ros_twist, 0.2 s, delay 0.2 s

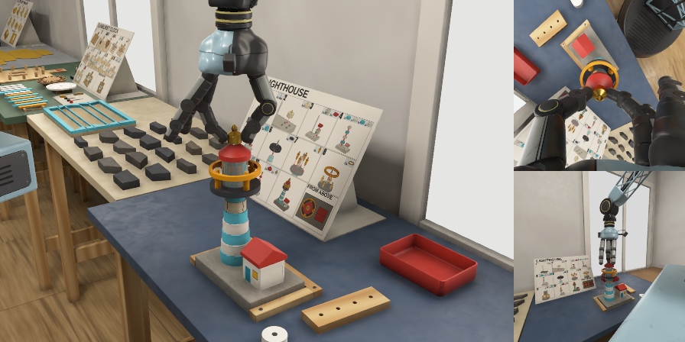R 464 -275 281, 0 1 -100, -49 87 1, 21, tips 0 -23 176, 30 106 171, 0 21 178, -30 95 176. Camera -281 -840 576, 76 53 -37, 57 -82 0

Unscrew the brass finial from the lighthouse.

twist: {linear: {x: -0.002, y: 0.000, z: -0.001}, angular: {x: -0.01, y: 0.01, z: -1.50}}
gripper: {position: 0.025}
thumb: {thumb_x: 0.000, thumb_y: -0.016, thumb_z: 0.001}
index: {index_x: 0.000, index_y: 0.006, index_z: -0.005}
middle: {middle_x: 0.000, middle_y: 0.014, middle_z: 0.000}
ring: {ring_x: 0.000, ring_y: 0.000, ring_z: 0.000}
